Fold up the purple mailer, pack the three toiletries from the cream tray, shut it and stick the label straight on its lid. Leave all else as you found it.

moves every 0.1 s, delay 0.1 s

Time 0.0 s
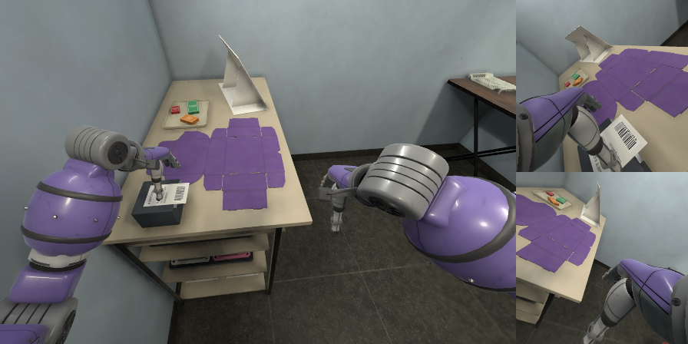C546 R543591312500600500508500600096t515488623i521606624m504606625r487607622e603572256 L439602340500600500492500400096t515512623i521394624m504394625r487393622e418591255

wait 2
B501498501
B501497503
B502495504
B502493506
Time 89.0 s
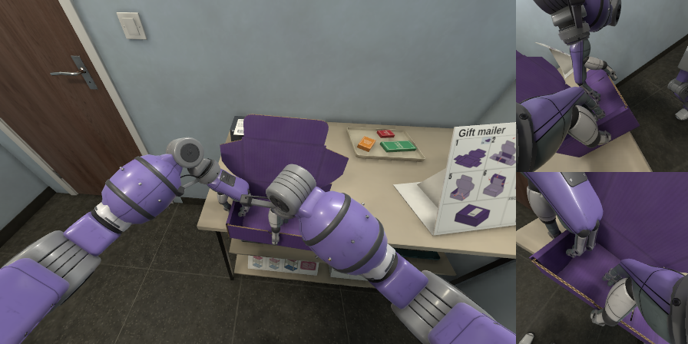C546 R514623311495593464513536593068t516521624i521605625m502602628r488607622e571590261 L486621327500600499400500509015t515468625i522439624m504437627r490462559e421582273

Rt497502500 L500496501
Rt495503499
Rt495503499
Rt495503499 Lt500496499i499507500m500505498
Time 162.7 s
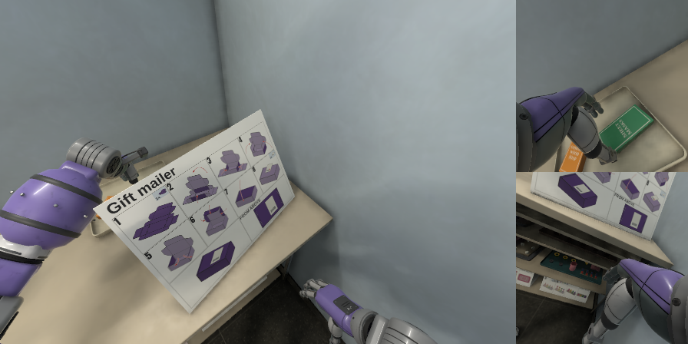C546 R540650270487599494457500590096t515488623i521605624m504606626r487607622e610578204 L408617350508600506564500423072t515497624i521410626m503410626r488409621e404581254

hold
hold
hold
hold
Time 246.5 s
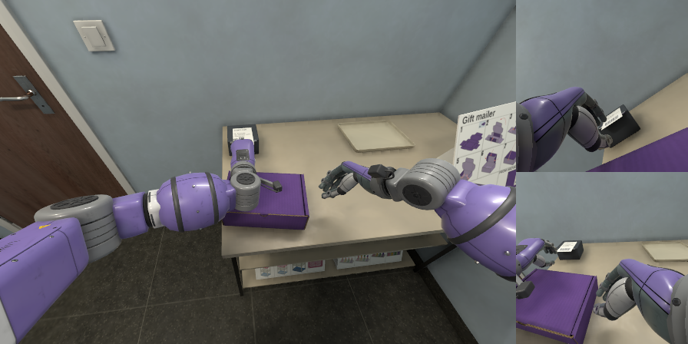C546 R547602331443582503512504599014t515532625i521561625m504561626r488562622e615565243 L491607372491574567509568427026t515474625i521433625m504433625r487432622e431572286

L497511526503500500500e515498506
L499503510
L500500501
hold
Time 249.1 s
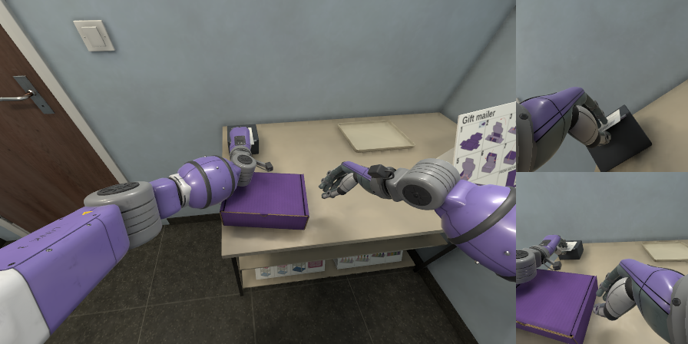C546 R547602331443582503512504599014t515532625i521561625m504561626r488562622e615565243 L488612396491571570509570429013t515467625i521439626m504439625r487438622e448570292

Lt500495500i500506500m500505500r500505500
Lt500495500i500501500m500505500r500505500
Lt500493498i500505498m500502499r500506500
L500501500t502480491i499513494m501506496
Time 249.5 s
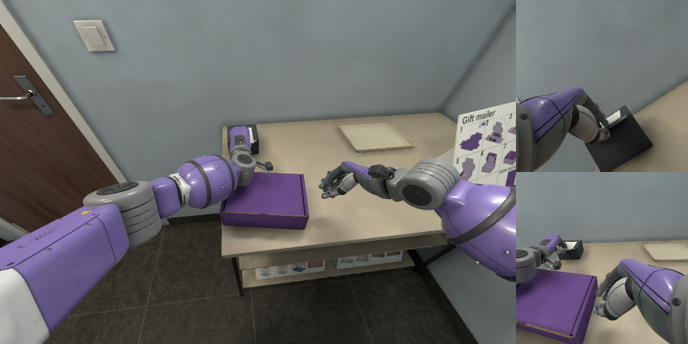C546 R547602331443582503512504599014t515532625i521561625m504561626r488562622e615565243 L488612396491571570509570430004t515462625i521443626m504443626r487444622e447570292

L500496496502500500500t504469483i499521490m501511494r501506498
L501489492504500501500t505469482i498523489m501512494r502508496
L502481488507500501500i500523489r502509496e485498499
L501474487510500501500t504473485r501504498e485497499
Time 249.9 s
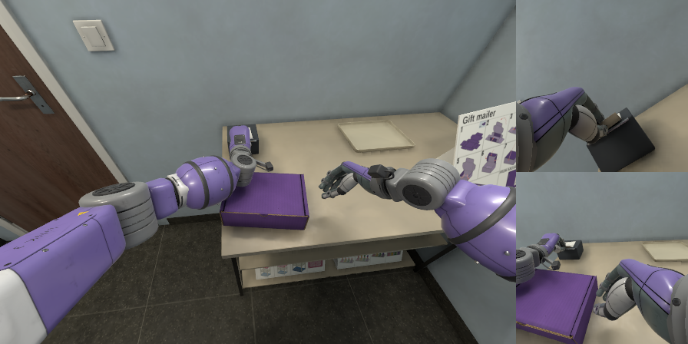C546 R547602331443582503512504599014t515532625i521561625m504561626r488562622e615565243 L488609395491569572508573432000t515454622i519445625m504446624r488449621e445570291

L501470488514500501500t503474485e488499498
L502471488516500501500i499523488e491501497
L507479476514502502500e488504495
R499500500500499499500 L514487462511504501500e485507492
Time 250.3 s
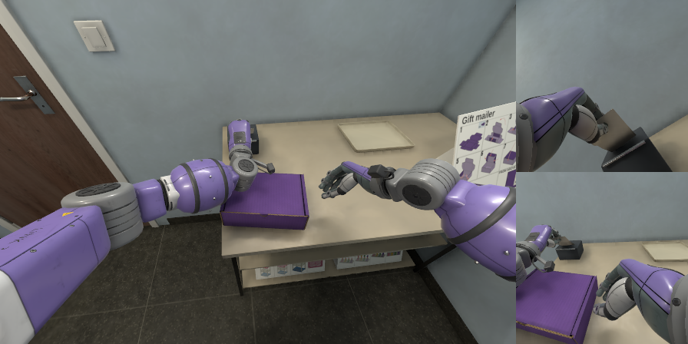C546 R547602331443582503512504599014t515532625i521561625m504561626r488562622e615565243 L488596390490553584507585447000t516454622i520445625m505446625r489453619e439570290

R495497504502494495500 L516491455510504501500
R490494508503489491500 L517492454509504501500
R488492510503487489500 L517495453506504501500
R487492510504486489500 L517499453503504500500e493509491
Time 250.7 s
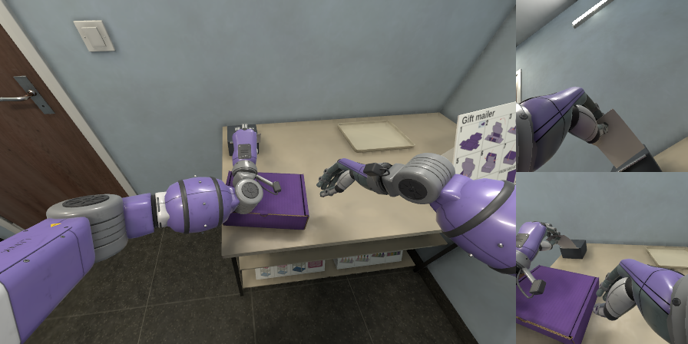C546 R545601333448586501504501600014t515532625i521561625m504561626r488562622e613564247 L495591373494540591503592460000t516454622i521445625m505446625r489453619e433573286

R488492509504486489500 L517501454501504500500t503475486m500511494e496508492
R488492509503487488500 L518501453500504500500e499510491
R488492510504487488500 L518501452500504500500e502511490
R487493510504486489500 L518502453500503500500e504512491
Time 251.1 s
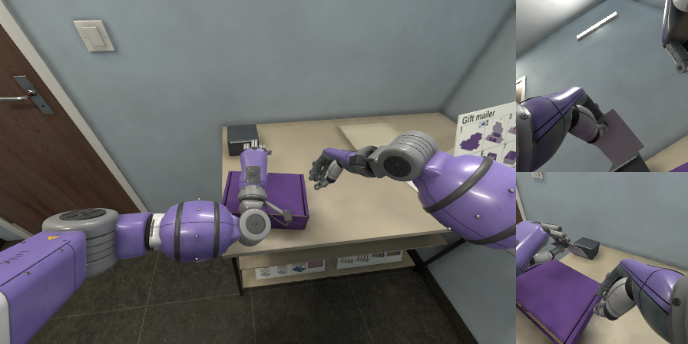C546 R540598337464593496483497599014t515532625i521561625m504561626r488562622e609563256 L503590352500538592501592462000t516454622i521445625m505446625r489453619e431577282

R487492509503486489500 L518502453500503500500e506513491
R488493509503487489500 L517502456500504500500e507513491
R488493509504487489500 L510500473
R487493509504486489500 L504500491
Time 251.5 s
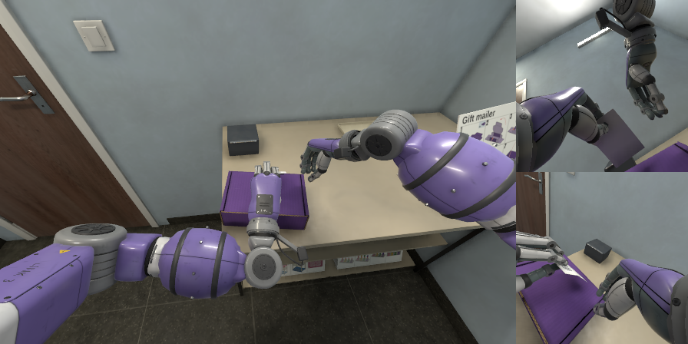C546 R535595341483599496461497592014t515532625i521561625m504561626r488562622e602560267 L511591330505538592499592462000t516454622i521445625m505446625r489453619e433583278

R487493509504486489500
R489494508503488489500
R493496505502493493500
Lt502476487i498524488m500511493
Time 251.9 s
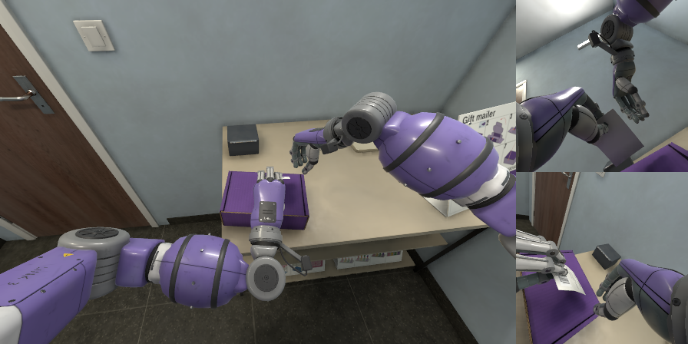C546 R531592345498600499445500583014t515532625i521561625m504561626r488562622e597557273 L512591330505538592498592462000t516454622i521445625m505446625r489453619e434583278

hold
hold
hold
hold
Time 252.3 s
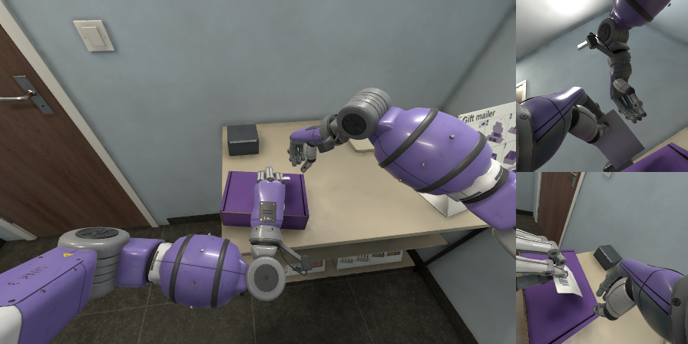C546 R530592345500600500443500582014t515532625i521561625m504561626r488562622e597557274 L512591330505538592498592462000t516455622i522446625m503446624r489453619e434583278

L499500500
R499501499
hold
R500500500
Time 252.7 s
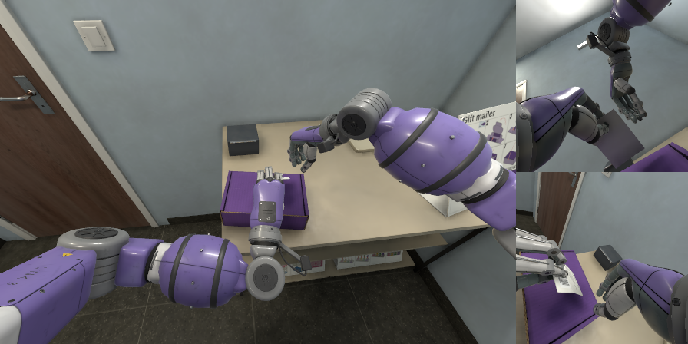C546 R530592345500600500443500582014t515532625i521561625m504561626r488562622e597557274 L511591330505538592498592462000t516455622i522446625m503446624r489453619e434583278

hold
L500502500
L500515501
R497501500 L500528502
R483508503 L500528500e506507494
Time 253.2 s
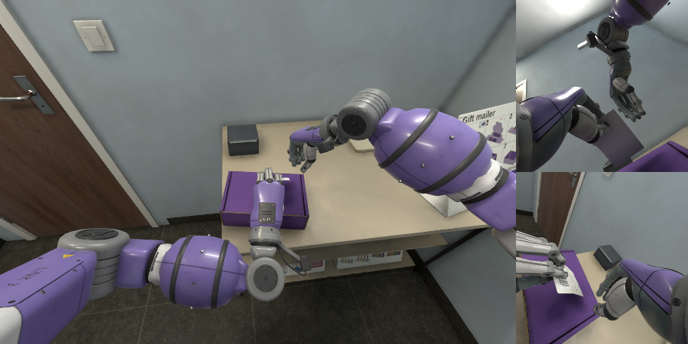C546 R530592345500600500443500582014t515532625i521561625m504561626r488562622e597557274 L511593330505538592498592462000t516455622i522446625m503446624r489453619e434584277

R468514505 L500523498e505505496
R460517507 L499518497
R461516506 L500517495
R477509503 L500510497
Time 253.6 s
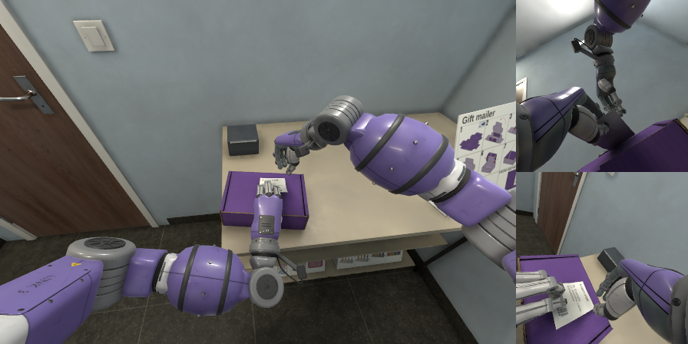C546 R518597347500600500443500582014t515532625i521561625m504561626r488561622e588560279 L511604329505538592498593462000t516455622i522446625m503446624r489453619e436587274

R493503501 Lt501476487
hold
hold
L498500500500502501500
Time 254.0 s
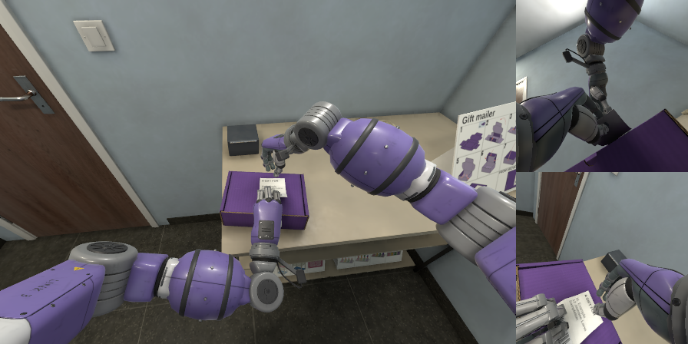C546 R512600348500600500443500582014t515532625i521561625m504561626r488561622e583562281 L511607329505538592498592462000t516455622i522446625m503446624r489453619e436588273

L496500501500504500500
L497500501500504500500
hold
hold
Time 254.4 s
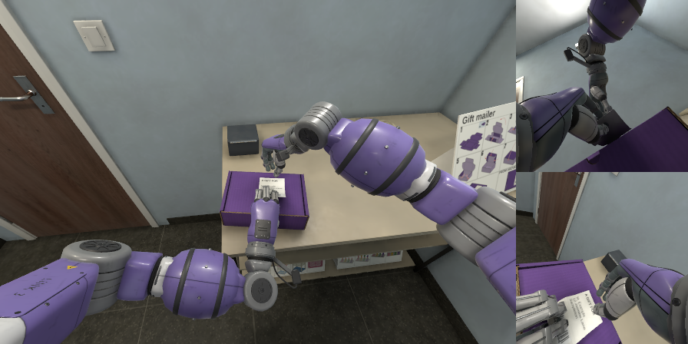C546 R512600348500600500443500582014t515532625i521561625m504561626r488561622e584562281 L510607329509538592496592462000t516455622i522446625m503446624r489453619e434587274

R500511499 Lt501476488i497524487m502511494
R500522497
R500524497
R500519498
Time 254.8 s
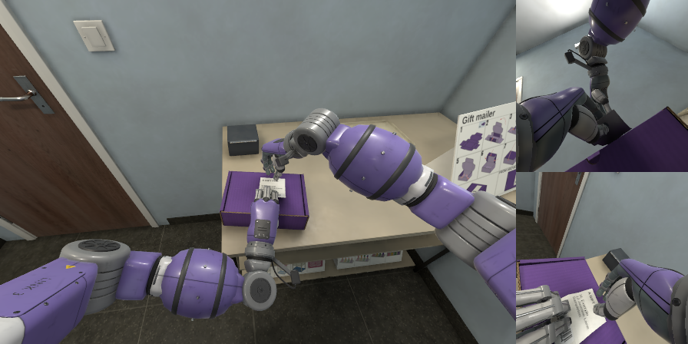C546 R512604347500600500443500582014t515532625i521561625m504561626r488562622e583564279 L510607329509538592496592462000t516455622i521447625m505446624r489453619e434587274

R500516499
R500513500
R500510500m500501500e500500499
hold
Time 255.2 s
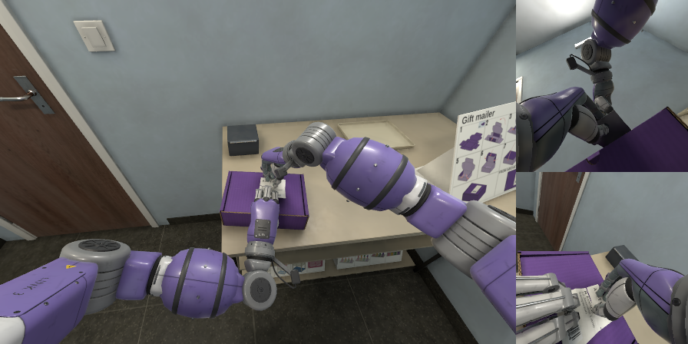C546 R512610347500600501443499582014t515531625i521560625m504560625r488561622e583566279 L510607329509538592496592462000t516456622i521447625m506446624r489453619e434587274

Rm500502500
Rt501502499m500502500
L500499500t500481491i498518491m499509495
Ri501502501m501502501 L500498500t500493498i499506498m500503499
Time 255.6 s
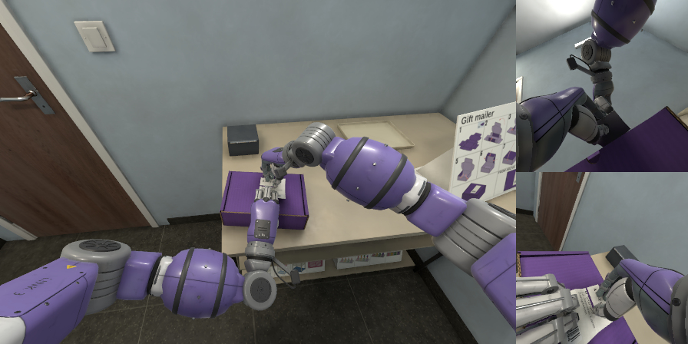C546 R512610347500600500443500582015t515531625i521560625m504561625r488561622e583566279 L510607329509538592496592462000t516456622i521447625m506446624r489453619e434587274

Rt501503500 L500497500t500501500i500499500m500499500
Rm500502501 L500497500t500501500i500499500r500498500
Rt501507499i500499500m500499500 L500497501t500502500i500498500m501498500r500497500
Rt501511497i499496499m500498499 L499497501t500501499i500497500m501497500r500497500
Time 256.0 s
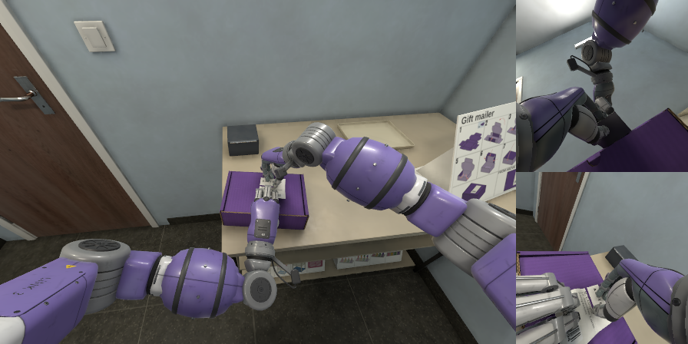C546 R512610348500600501443499582015t515531625i521560625m505561625r488561622e583566279 L510606329509538592496592462000t516458623i521446625m505445624r489453619e434587274

Rt501509498i500497499 L499497500t500506500i500494500m500494500r500492501
Rt500504499i500499500m500499500 L500497500t499508500i500494500r499490502
R502509497t499494502i500504501m499502501 L500497498t499508500m498496500r499490502
L499497491t499507500m499498501r499493501
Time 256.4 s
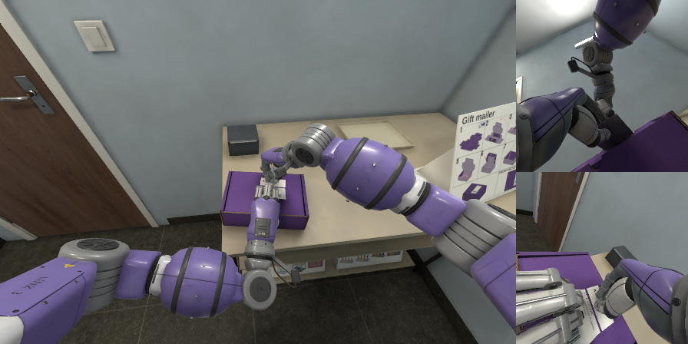C546 R512610348499600501443499582004t516539623i521558624m505559624r488561622e583566278 L511605329509538592496592462010t516465624i521440625m506440624r488444620e433586274

Rt499493502i500505502 L498497481t499504500i500499500m499499501r500496501e498503496
Ri501505502m500503502 L498499466t499500500e498507492
Rt496496500i501505501m500501501 L498502456t499496499e498511486
Rt493501499i500502500 L497515462497499500500t499493499e499515479
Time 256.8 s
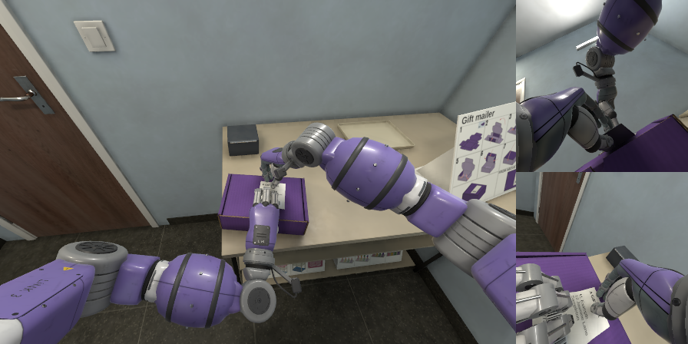C546 R512610347499600500443499582017t520529625i521561626m504562625r488561622e583566279 L510604322509538592496593462024t516477625i521438625m504438625r488437622e432587272

Rt493503499 L496529475495498500500t498492499e500518473
Rt496503500i500501501 L495541488493497501500t500496500
Rt498505499i500499500m500498499 L495547495492497501500
Rt499509498i500496499m500497499 L496538498493498502500t497524508
